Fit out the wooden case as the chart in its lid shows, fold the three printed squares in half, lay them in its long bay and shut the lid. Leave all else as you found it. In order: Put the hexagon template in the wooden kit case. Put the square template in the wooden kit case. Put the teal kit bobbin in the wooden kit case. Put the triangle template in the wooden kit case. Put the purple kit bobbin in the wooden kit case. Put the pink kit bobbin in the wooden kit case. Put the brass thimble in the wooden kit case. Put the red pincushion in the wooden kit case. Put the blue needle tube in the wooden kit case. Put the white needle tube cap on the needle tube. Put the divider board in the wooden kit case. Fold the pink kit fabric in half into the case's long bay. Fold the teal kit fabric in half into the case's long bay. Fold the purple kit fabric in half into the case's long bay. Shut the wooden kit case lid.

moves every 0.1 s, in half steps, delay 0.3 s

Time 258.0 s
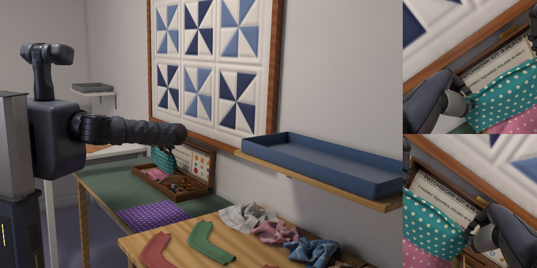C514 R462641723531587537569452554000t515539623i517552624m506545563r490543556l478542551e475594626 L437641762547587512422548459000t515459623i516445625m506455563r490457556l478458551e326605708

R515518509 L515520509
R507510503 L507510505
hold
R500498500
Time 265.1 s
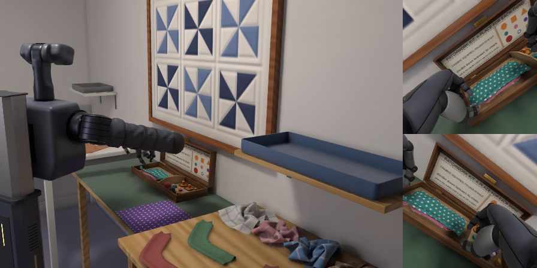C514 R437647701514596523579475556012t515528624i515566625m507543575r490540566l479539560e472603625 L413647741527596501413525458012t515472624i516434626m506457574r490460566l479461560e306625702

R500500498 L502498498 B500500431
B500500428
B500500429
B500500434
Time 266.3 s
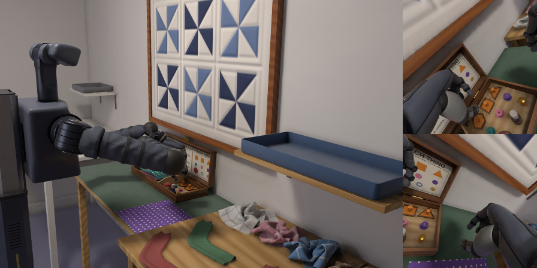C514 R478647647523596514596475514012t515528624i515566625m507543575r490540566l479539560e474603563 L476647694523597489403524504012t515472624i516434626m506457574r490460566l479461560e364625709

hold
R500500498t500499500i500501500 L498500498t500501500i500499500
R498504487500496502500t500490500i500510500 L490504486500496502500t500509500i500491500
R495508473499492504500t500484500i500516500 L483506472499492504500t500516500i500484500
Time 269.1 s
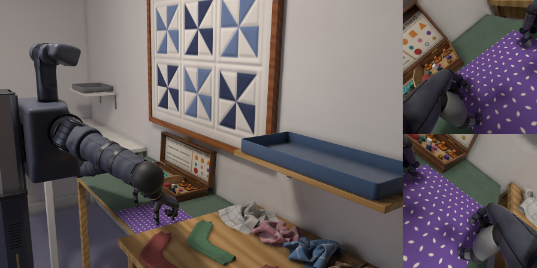C514 R465675601493599508580501560036t515512624i515582625m507543575r490540566l479539560e461598507 L440675641504600491410500455036t515488624i515418626m506457574r490460566l479461560e356650684

R500504500 L500506500
R498508500 L500510500
R498508500 L500510502
R500506500 L500506502
R500506500 L500504500
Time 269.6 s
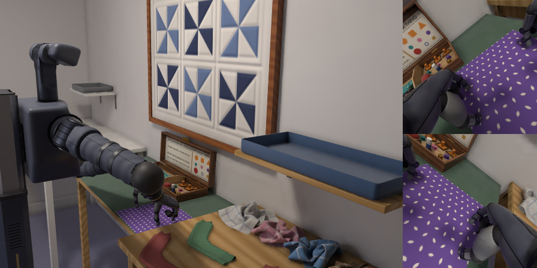C514 R465676600493599508580500560036t515512624i515582625m507543575r490540566l479539560e461598507 L440676641504599491410500455036t515488624i515418626m506457574r490460566l479461560e355650684

L500504498
hold
hold
Li501500500
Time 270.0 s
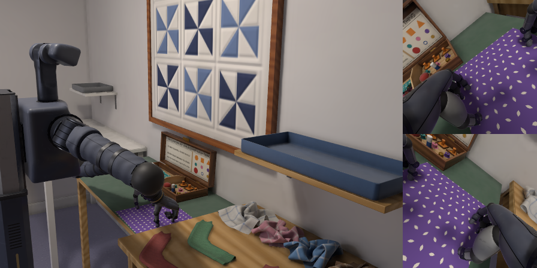C514 R465678600493599508580500560036t515512624i515582625m507543575r490540566l479539560e461599508 L440678641504599491410500455036t515488624i515418626m506457574r490460566l479461560e355650684

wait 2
R500504500 L500504500498500502500
hold
R500504500500500502500t500500501
Rt500505500i500496500 L498504498500500502500t500496500i501504500
R496504497t500512500i500488500 L496504497t500488500i500512500
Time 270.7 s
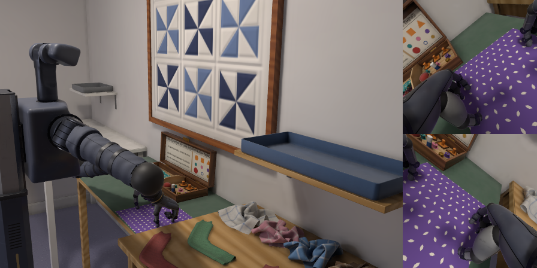C514 R465678600494599508580500560036t515512624i515582625m507543575r490540566l479539560e461599508 L440678641505599491411500455036t515488624i515418625m506457574r490460566l479461560e355650684

R493504497 L493504495t500488500
R491504494498500502500t500511500i500488500 L491504494t500489500i500512500
R491506494t501510500i501487500 L491506494t500491500i501513500
R491506494t500510500i501487500 L491506494t500491500i501513500
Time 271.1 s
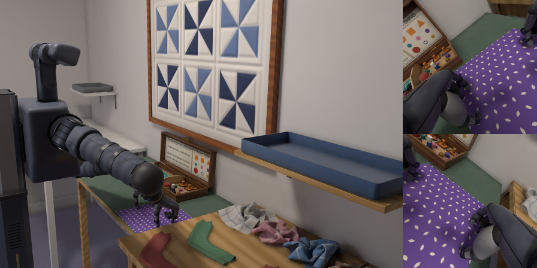C514 R465678600493599508580500560032t515515624i515579625m507543575r490540566l479539560e461599507 L440678641505599490411500455031t515484624i515420626m506457574r490460566l479461560e355650684

R489506494t500501500i501494499 L489506492t500499500i501507499
R489506492t501508498i502488497m500500498r500500498l500500499 L489506492499500504500t500492498i501513497m500500498r500500498l500500498
R489506492t501513496i502484495m500500497r500500497l500500497 L489506492t500499500i500505499m499500500r500499500l500501500
R489506494t501514496i502484496m500500497l501500497 L489506492t500497499i501508498m500500499l500500499
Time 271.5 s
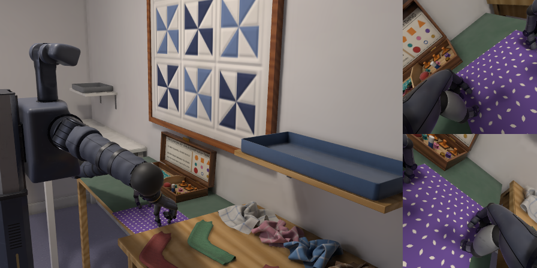C514 R464677600493599508580500560013t515528625i515569626m507543575r490540566l479539560e460599507 L439677640505599490411500455012t515471624i515431627m506457574r490460566l479461560e354651684

R491502496m500500497r500500497 L489504492t501494498i502510497m500500497r500499498l500499498
R493500497m500500497r500500497l501501497 L491504494t500501500i500501500m500500501r500500501l500500501
R493500497t501505499i501496499m500500497r500500497 L493502495t500498500i500501500m500500501r500501500l500500501
Rm500500497r500500497l500500498 Lt500494499i500505499m500500498r500500498l500500498
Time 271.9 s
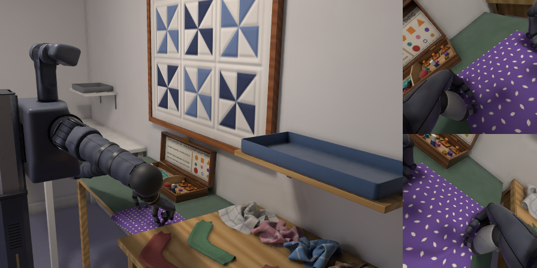C514 R462678599493599508580501560000t516538622i517555623m507543572r490540564l479539558e460599506 L437678639504599490411499455005t515467624i515438625m506457574r490460565l479461559e353651683

Rt501506499i501495499m500500497r500500497l500500498 Lt501490497i501509497l501500497
R500500500t500503499i500497499m500500497l500500498 Lt501491497m500500497r500500497l501499497
Rt500501500i500499500m500500497r499501498l500501498 Lm500500497r500500497l501499498
Rt500499501i500501501m500501498 Lt500497500i500502500m500500497l500500498
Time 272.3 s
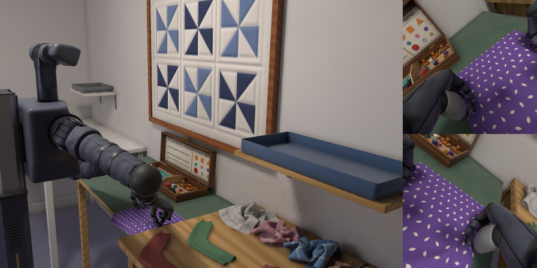C514 R460678598492599507580502560000t516541622i517552623m507544568r491540560l479540554e459599506 L435678638503599490411499455000t516463623i516444624m506457573r490460565l478461558e352652682

Rt500498501i500502501m500501500r499502500l500501500 Lt500499500i500501500m500500497r500500497l500500498
Rt500498501i499503501m500500502r500501502l500500502 Lt500500501i500500501m500500497l500500498
Rm500499503r500500503l500500503 Lt500501501i500499501r500499498l500499498
Rt499497501m500499504r500500503l500499503 Lt500502501i500498501m500499499l500499500
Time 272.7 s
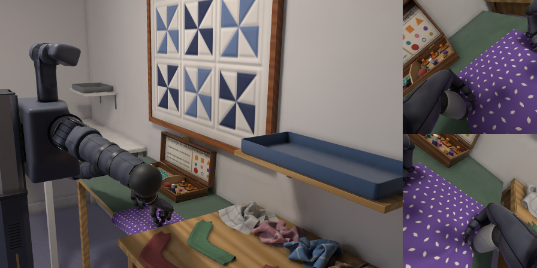C514 R460678598492599507580502560000t516540622i517552623m507544565r490540558l479540552e459599506 L435678637503599490411498455000t516459622i517448623m506457569r490459561l479460555e352652682

Ri499503501r500500503l501499503 Lm500500501r500499501l500500501
R504502503m499500503 L506502503i499497501m500500503r500500503l500501503
R506502503t500497501m499500503r500499502l501500502 L511502506t499502501m500500504
R507502503t500497501r500499502 L513502509t499502501m500500504r500501503l501501503
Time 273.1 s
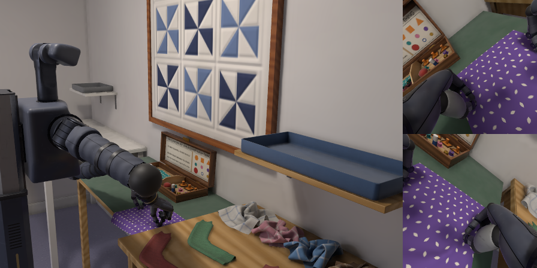C514 R460678598492599508580502560000t515540623i517553624m507543568r490541560l478540555e459599506 L435678637503599490411498455000t516460623i517447624m506456565r490459558l479459553e352652682

R509502506l500500501 L512502511
R511504506m500500501 L514504511m500500502r500500502
R511504506r500500501e507496507 L514504511l500500501
R509504506l500500501 L514504511m500500501r500500501l500500501
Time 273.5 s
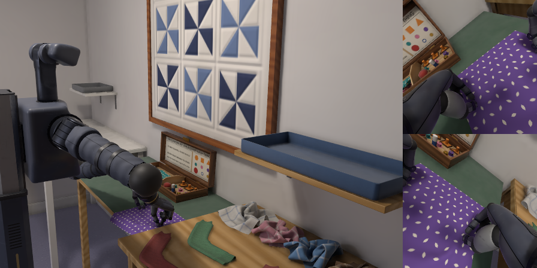C514 R460678598492599508580502560000t516537624i516555624m506543571r490540563l479540557e460599506 L437678638503599490411498455000t515464624i516445625m507456570r490459562l479460556e353651683

R509504506t499500500i499504501m500500502r500500502l500500502 L516504511t500501500i499495501m500500502r499500502l500500502
R509504504 L515504509t500501499
R509504504t500501499 L509504506t500501499m500500502r500500502
Ri500503500 Ll500500501
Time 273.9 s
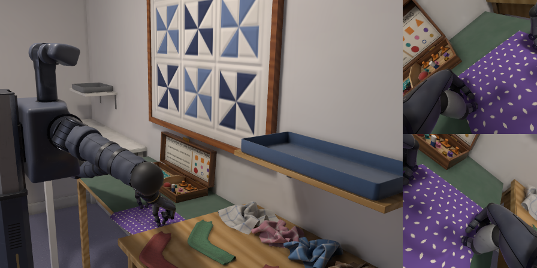C514 R462678599492599508580502560001t515533625i516556625m506543572r490540564l479540558e461599507 L440678640503599490411498455000t515466625i516445625m507456572r491459564l479461557e355651683

Ri500504500 Li500495501
R502504500i499505501 Li499494501
R500500500i499505501 L500500500t500499501
Li499494501
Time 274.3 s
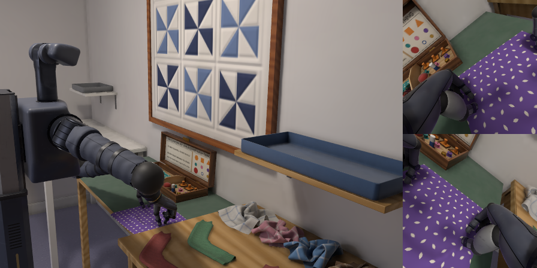C514 R463678600492599507580502560003t515533624i516557625m506543574r490540566l478540560e461599508 L441678641503599490411498455002t515467624i516443625m507456574r490459566l479461559e356650683

Ri499504501 Lt500499500
hold
hold
R502502500
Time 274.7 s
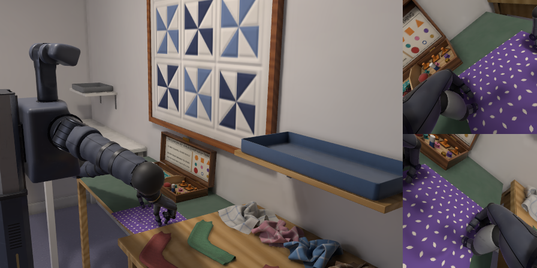C514 R463677600492599507580502560004t515533624i516560625m506543574r490540566l478540560e461599508 L441678641503599490411498455004t515467625i516440625m507456574r490459566l479461560e356650683

R502500500
R502496500 L502496500
R500492500t500494500i499508500 L500490500t500506500i499492500
R498492500t500486501i500514500 L496492497t500514500i499486499
Rt500479500i500519499 L494496497t500521500i500482499
Rt500484500i500513500 L493500497i500487500
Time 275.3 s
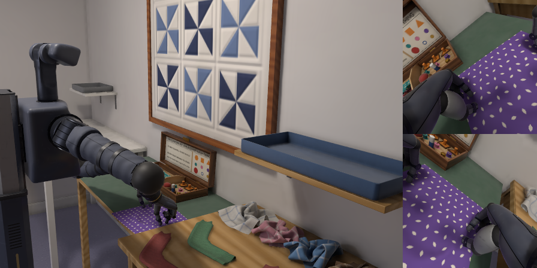C514 R463677600492599507580502560005t515533624i515563626m506543574r490540566l478540560e461598508 L442677641503599490411498455005t515467624i515437626m507456574r490459566l479461560e356650683

R498500498 L493500497
L493500497
R496500497 L493500497
L493500497
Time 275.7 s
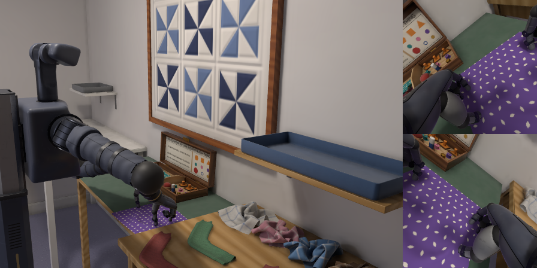C514 R463676600492599507580502560034t515513624i515581626m506543574r490540566l478540560e461598507 L440676641503599490411498455034t515487624i515419625m507456574r490459566l479461560e356650683

L493500497
R498500498 L493500495
R496500497 L493500495
L493500497
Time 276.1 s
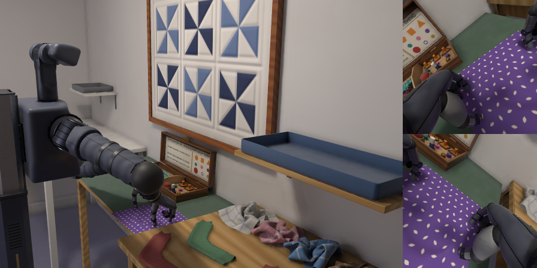C514 R463676599492599507580502560036t515511624i515582626m506543574r490540566l478540560e460598507 L439676640503599490411498455037t515489624i515418625m507456574r490459566l479461560e355651683

R498500500 L492500498
R498500500 L494500497
R498502498 L494502497
R498506498 L496506497
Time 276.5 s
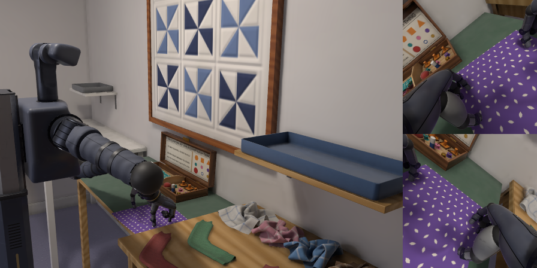C514 R462676599492599507580502560036t515511624i515582626m506543574r490540566l478540560e460598507 L437676639503599490411498455037t515489624i515418625m507456574r490459566l479461560e354651683

R498508500 L498510500
R500508502 L500508500
L500506500
R500504500 L500506500
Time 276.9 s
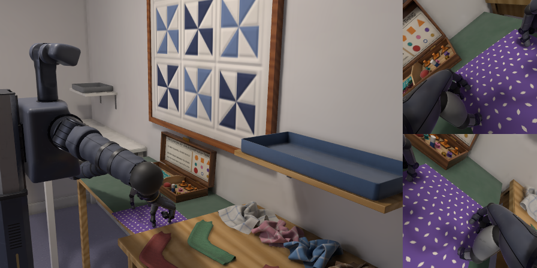C514 R462677599492599507580502560036t515511624i515582626m506543574r490540566l478540560e460598506 L436677638503599490411498455037t515489624i515418625m507456574r490459566l479461560e353652682

R500506500i500501500 L500506500500502500500
R500508500 L500508500
L500510500
R500508498i501502500
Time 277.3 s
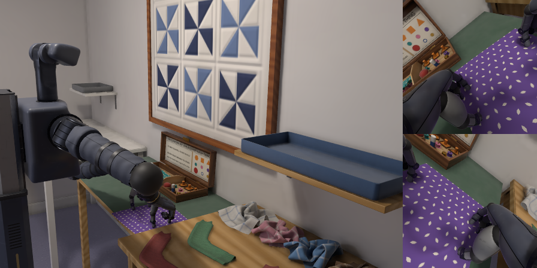C514 R462677599493599508580501560036t515511624i515581626m506543574r490540566l478540560e460599507 L436678638504599490411499455037t515489624i515418625m507456574r490459566l479461560e352652682

hold
Li501499500
R500508500
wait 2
Rt500501500i501499500 L498508500t500498500i501501500
R498508498t500507500i501493500m500500499r500500499l501500499 L496508497t500493500i501507500m500500499r500500499l500500499
R496508497t500513499i501488499m500500497r500500497l500500497 Lt500488499i501513499m500500497r500500497l501500497
R494508497t500516498i501484498l501500497 L496508497t500485499i501516499
